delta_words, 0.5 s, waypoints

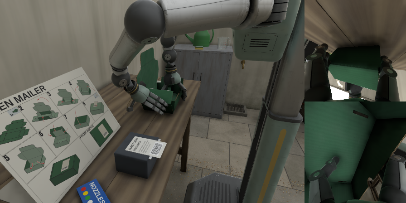R 117 433 961, 13 99 -7, 99 -13 4, 83, tips 0 -51 145, 23 50 147, 0 50 146, -23 51 146. L -6 410 828, 53 73 43, -70 10 71, 126, tips 0 76 145, 23 -74 147, 0 -74 147, -23 -74 146. Base. Camera 460, -1 43 90, 100 1 0

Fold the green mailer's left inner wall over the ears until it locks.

R down 11 ccw 1 tipright 3 open 15t500485499i500499500m500500500r500500500 L right 6 up 3 away 4 ccw 2 tipright 1 close 8t500493503i500500499m500500500r500500501 B500500500
